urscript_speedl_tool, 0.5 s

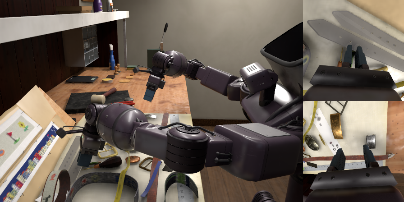R -15 384 1183, -34 93 -11, 10 16 98, 50. L -233 487 805, -34 94 -8, -28 -2 96, 12. Camera 532, 0 32 95, 100 1 0

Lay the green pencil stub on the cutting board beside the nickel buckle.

speedl(in_tool([0.000, -0.002, 0.000, 0.02, 0.00, 0.01]), a=5) # right
rq_move(183) # right
speedl(in_tool([0.002, 0.000, -0.006, 0.00, 0.00, 0.00]), a=5) # left
rq_move(255) # left
